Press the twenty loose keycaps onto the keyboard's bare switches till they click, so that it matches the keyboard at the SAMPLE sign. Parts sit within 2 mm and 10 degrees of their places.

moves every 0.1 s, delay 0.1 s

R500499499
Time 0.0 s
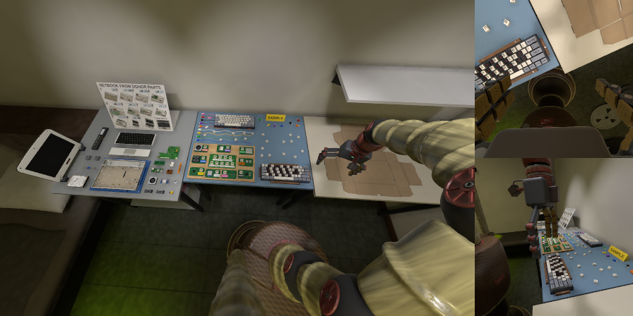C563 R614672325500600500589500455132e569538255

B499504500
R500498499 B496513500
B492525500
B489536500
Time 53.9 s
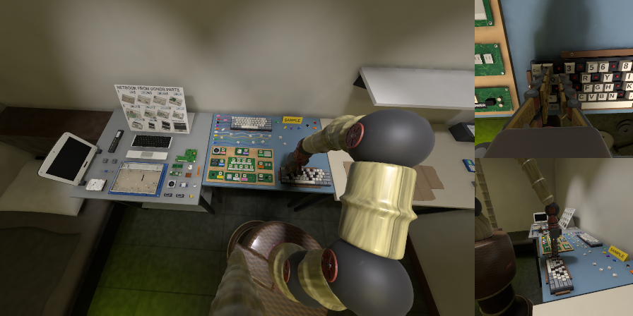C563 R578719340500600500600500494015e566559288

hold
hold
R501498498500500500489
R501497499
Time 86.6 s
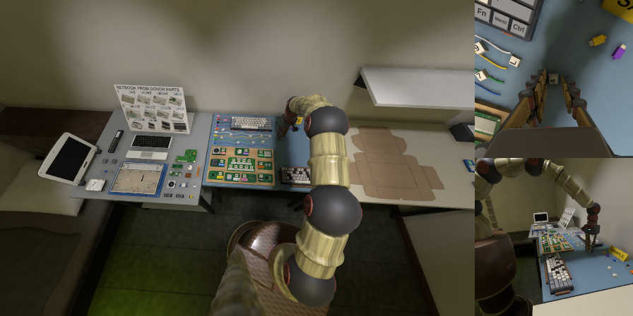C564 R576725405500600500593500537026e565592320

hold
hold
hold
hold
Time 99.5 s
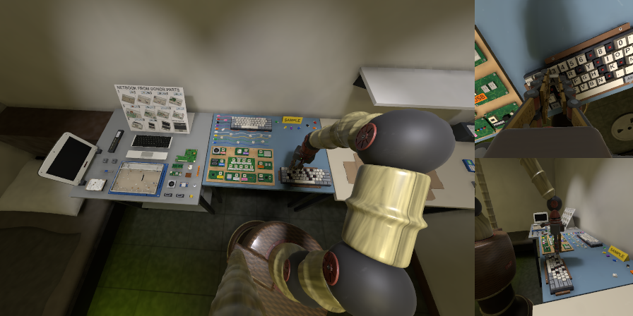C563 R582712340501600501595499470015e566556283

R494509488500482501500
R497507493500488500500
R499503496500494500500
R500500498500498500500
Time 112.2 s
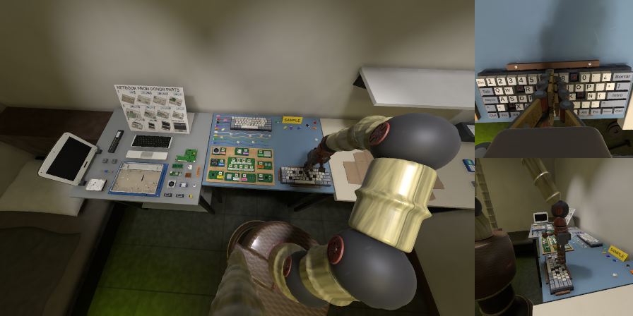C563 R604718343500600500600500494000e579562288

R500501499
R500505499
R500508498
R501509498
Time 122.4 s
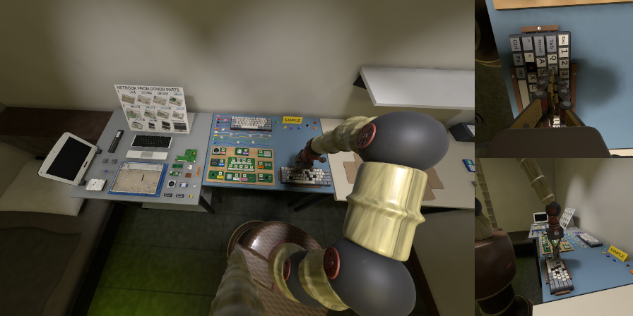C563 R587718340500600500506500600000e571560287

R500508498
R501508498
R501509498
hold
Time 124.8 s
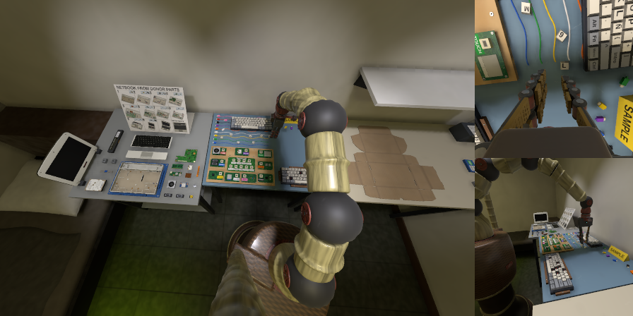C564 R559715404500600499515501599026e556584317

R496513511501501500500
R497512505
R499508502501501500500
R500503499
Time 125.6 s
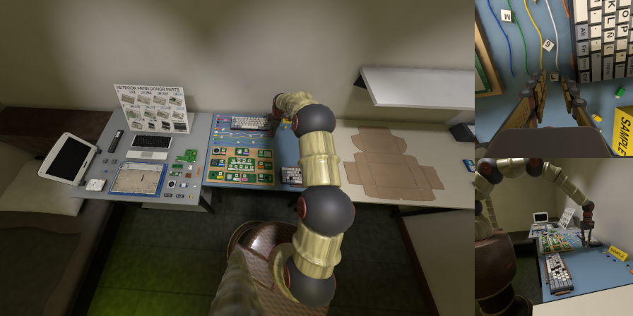C564 R558721407500600500516500599026e555590321

R501505500
R501507499
R501506498500500500485
R500505498
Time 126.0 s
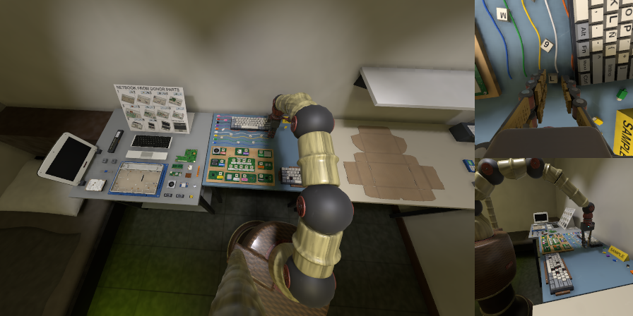C564 R558724407500600500516500599026e556592322

R500502499
hold
hold
hold
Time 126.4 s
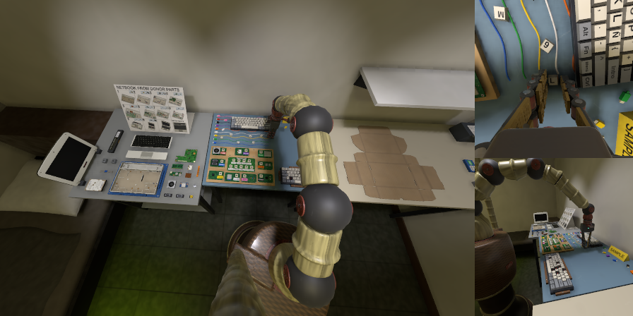C564 R558725408500600500516500599017e556593322

hold
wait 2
R500492498500500500496
R500485498500501500505
R501481498500503500500
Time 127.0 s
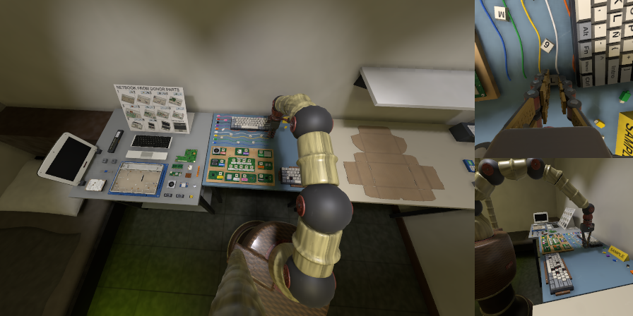C564 R558723407500600500516500599015e555591321

R502482497500505500500
R504480495500509500500
R506477492500513500500
R511480484500516500500
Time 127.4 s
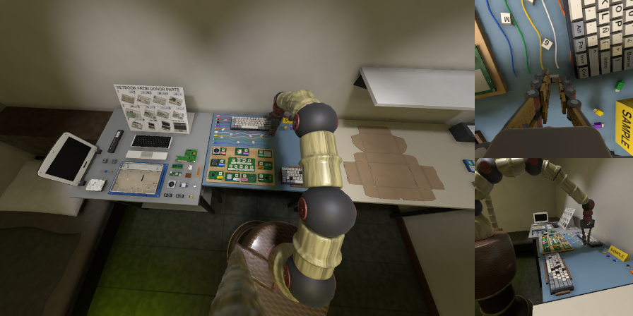C564 R559716406500600500527500596014e556585318

R517485477500517500500
R524491469499518501500
R529494463499519501500
R534497457500520500500
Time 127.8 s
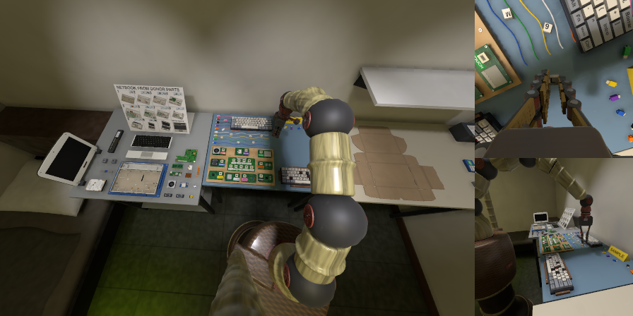C564 R567711396499600500551500586014e561576311

R536498453500521499500
R536499451499521500500
R536499452499521500500
R537498453499521500500
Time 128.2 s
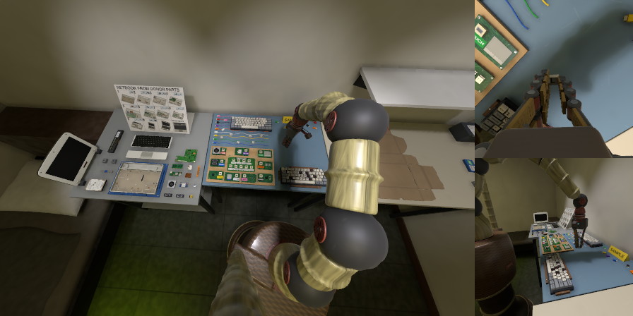C563 R582711377499600501575500566014e569567300

R537498452499521499500
R537499451499521499500
R536499452499520499500
R535498454499520500500
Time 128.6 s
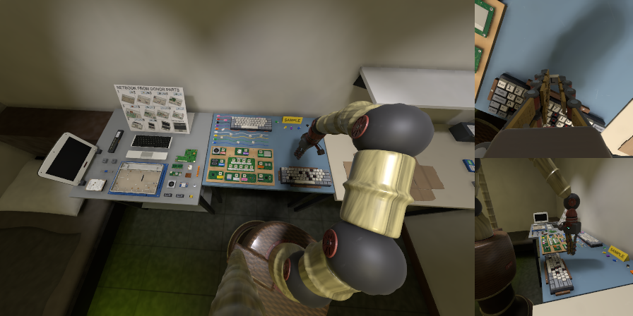C563 R598711357500600501592500540014e576561290

R534499457499519500500
R530501461499518500500
R525504467499517499500
R519506476499515499500
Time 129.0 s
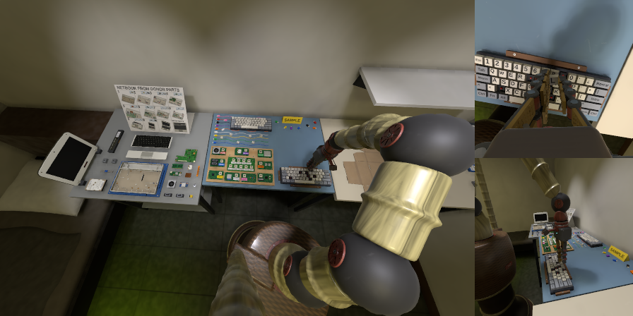C563 R611712340499600500599501512014e582558282

R513509482499513500500
R508510489500509500500
R504508495500505499500
R501503498500503499500
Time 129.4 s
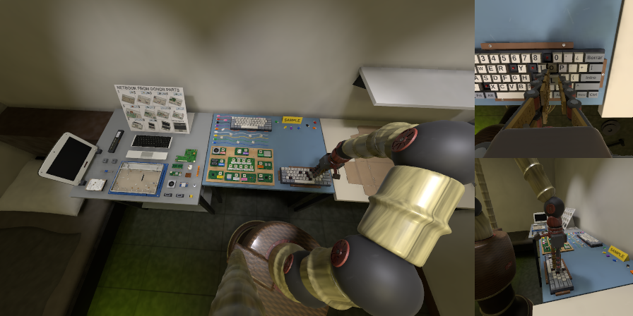C563 R616716333499600500600501495014e586560282

hold
hold
hold
R501500499
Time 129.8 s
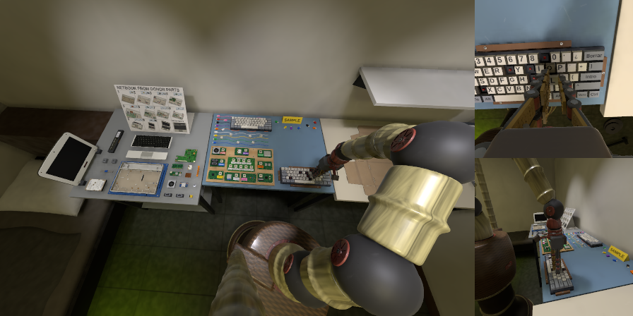C563 R616716333500600500600500494014e586560282

R501502499500499500500
R500503499
R500504499
R500503499
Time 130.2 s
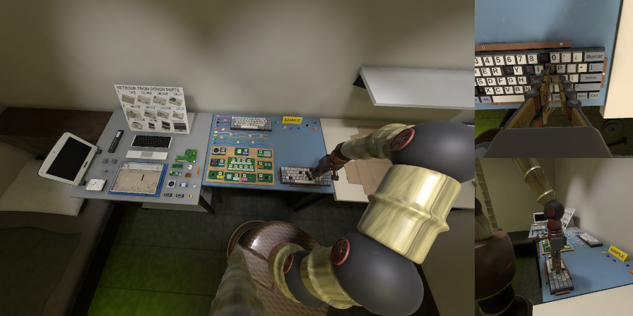C563 R616718333500600500600500495014e586562283

R500501499500500500510
R500500499500500500505
hold
Re498505497
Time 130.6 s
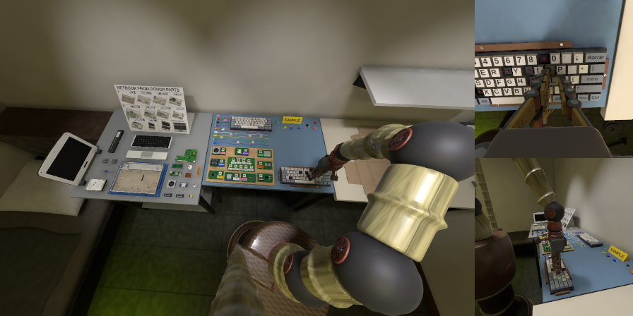C563 R616719333500600499600500495014e586562284

R500498499
hold
hold
hold
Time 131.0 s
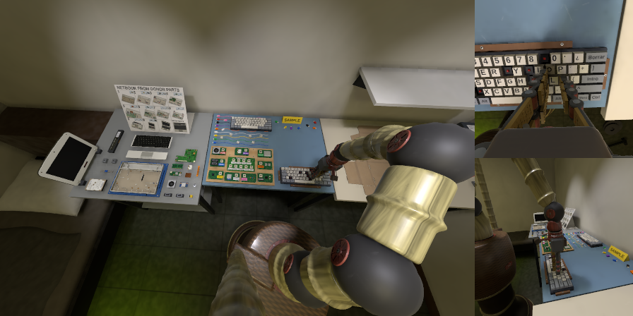C563 R616719333500600500600500495019e586563283

R500498499501500500490
R500497499
R500495498
hold
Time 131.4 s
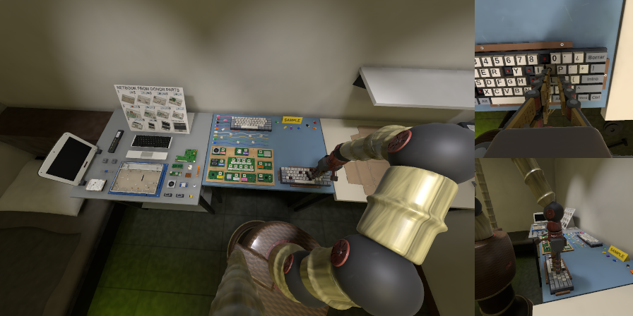C563 R616718333500600500600500495009e586562282

hold
R500499499500500500491
hold
hold
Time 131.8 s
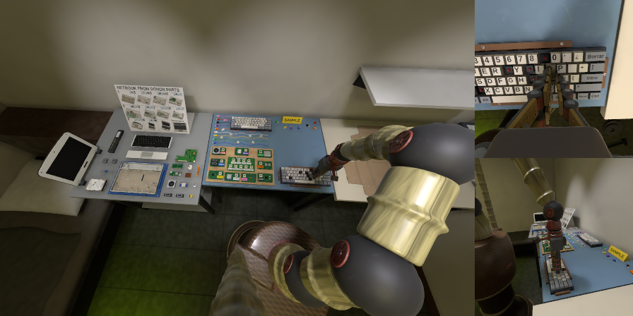C563 R616718333500600500600500495002e586562282

hold
R500499499
R500503499
R500507499
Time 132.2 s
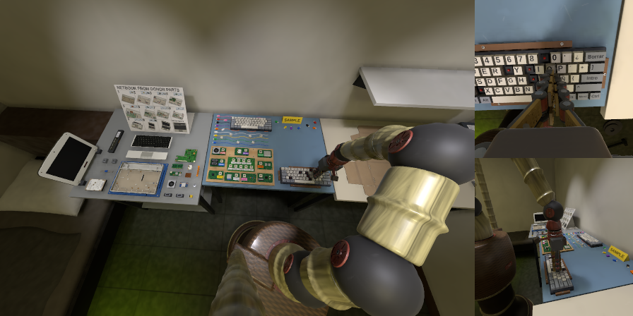C563 R616718333500600500600500495000e586562283

R500509499
R500509499
R500509499
hold
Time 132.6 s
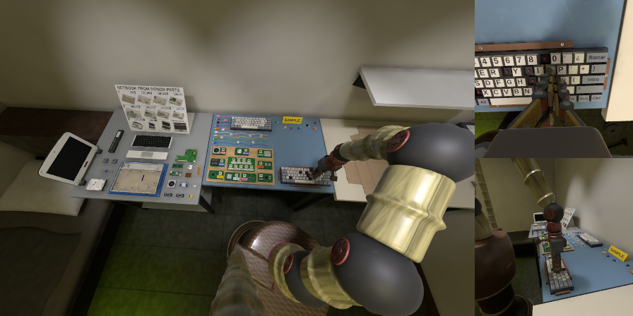C563 R617720334500600500600500495000e587564285

R500509499500500500500
hold
R500508498
R500501498
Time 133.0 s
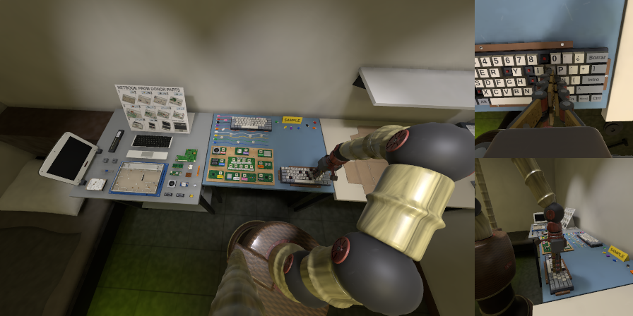C563 R617720334499600500600501495000e588564285

R500494499500500500520
R499489500500499500500
R496485501501497500500
R491484505501495500500
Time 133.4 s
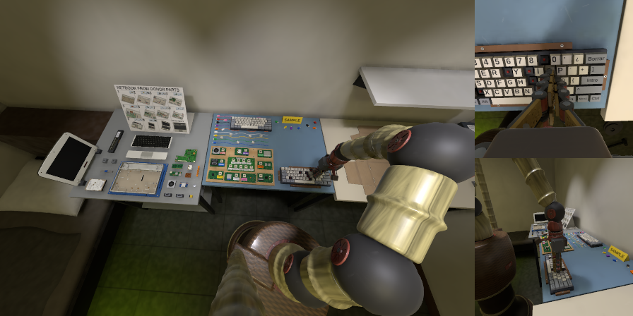C563 R616718333499600500600501496000e585561281

R486484512500494500500
R479488522500493500500
R472493529500492500500
R465497535500491500500
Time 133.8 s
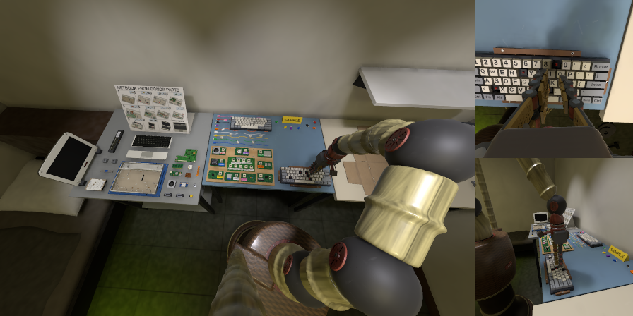C563 R609712341500600500600500505026e579560285

R462498538500490500500
R460497540500490500500
R459498540501490501500
R460498541501490501500
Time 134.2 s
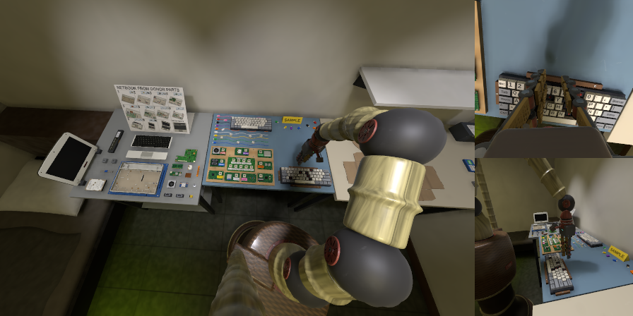C563 R592712358501600499598500520026e571563293

R460498541501489501500
R459498541501489501500
R459498541501489501500
R460499540501490501500
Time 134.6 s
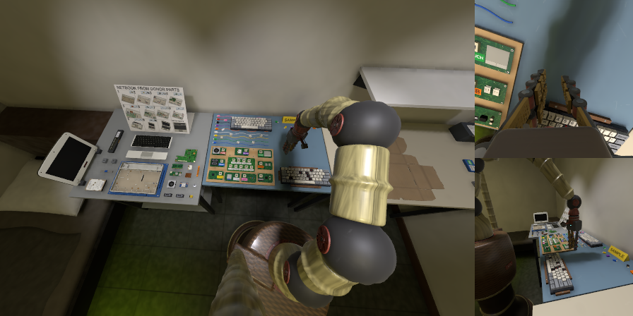C563 R575712376500600499594500535026e562569303

R461498540501490501500
R461498539501490501500
R463498538501490500500
R467499534501490500500
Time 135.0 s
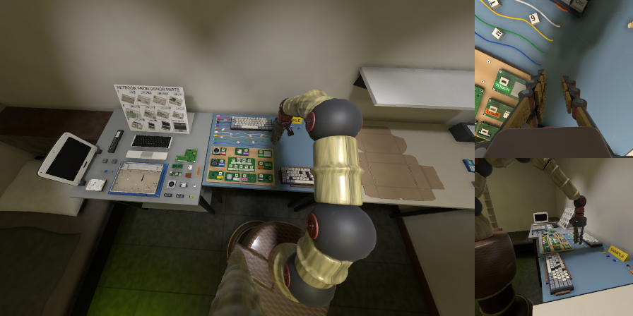C564 R558712393500600499587500549026e554577312

R471501529501490501500
R477505523501491501500
R482508517501492501500
R488512511501493501500
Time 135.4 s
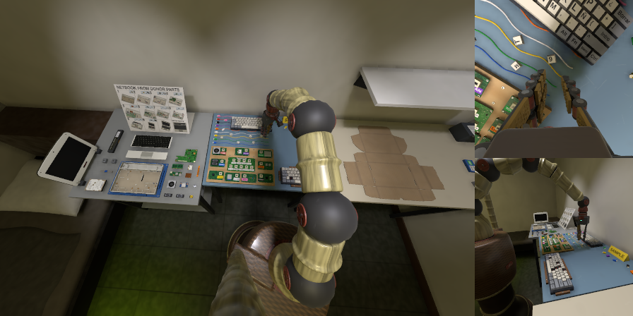C564 R546714405500600499579500561026e549586318

R493513507501494500500
R497512502501495500500
R499508500501497500500
R501503499
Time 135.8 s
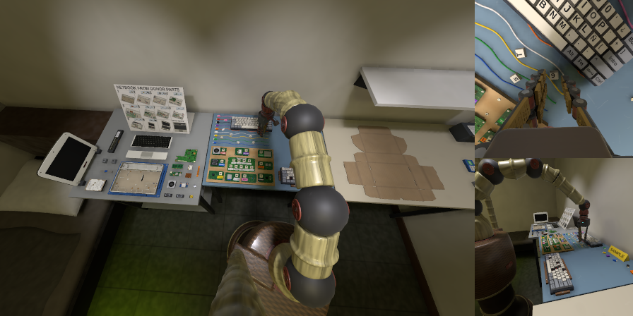C564 R543720408500600499574500567026e548590321

hold
hold
hold
R500501499
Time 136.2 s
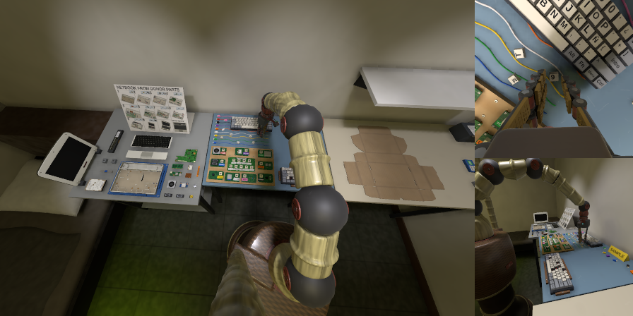C564 R543721408500600500574500568026e548591321

R500505499
R500507498
R501507498500500501485
R501505498
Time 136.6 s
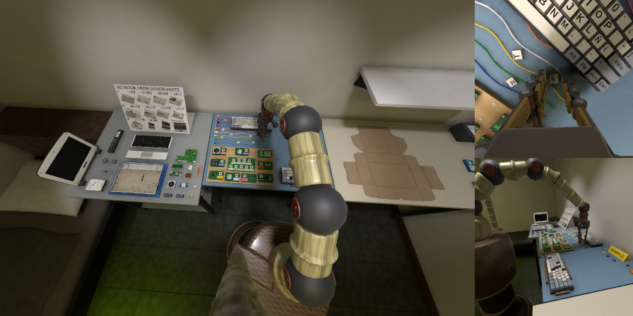C564 R543724408500600500574500568026e548593322

R501502499
hold
hold
hold
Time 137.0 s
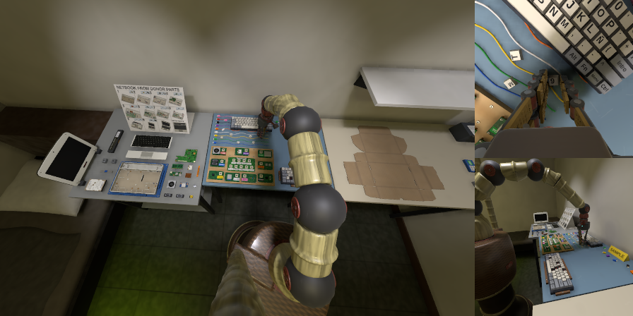C564 R543725408499600500574501568015e548594322

hold
hold
R500498498500500500496
R500498498500500500505
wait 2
R501492499
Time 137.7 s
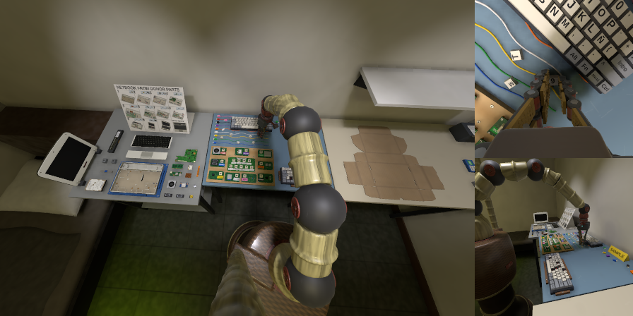C564 R543725408499600500574501568014e548593322

R501485499
R501481498500501500500
R501482497500503500500
R504480495500505500500
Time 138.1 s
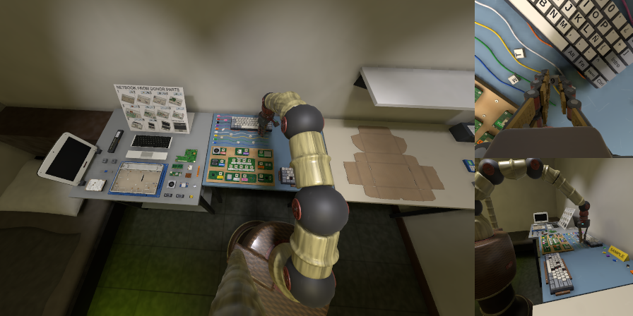C564 R543719408499600500575501566014e548589321

R508477492500507500500
R515480485500509500500
R521485480500510500500
R528491473500510500500
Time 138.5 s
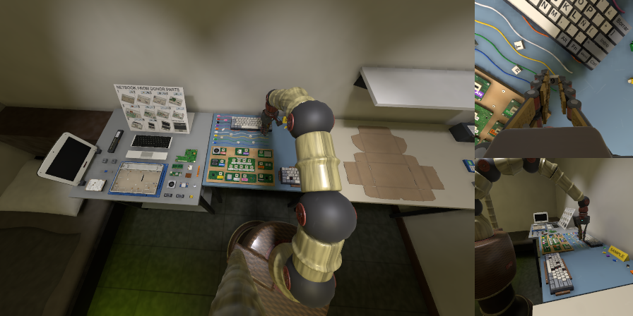C564 R549711403499600501583500556014e551581315

R534494467499510500500
R539497462499511500500
R542498459499511499500
R544499458500511499500
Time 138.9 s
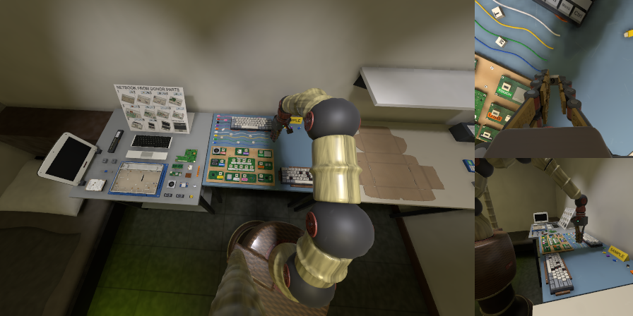C564 R565711388499600500591501542014e559572307

R544498458500512500500
R544498458499512500500
R544498458499511499500
R544499457499511499500
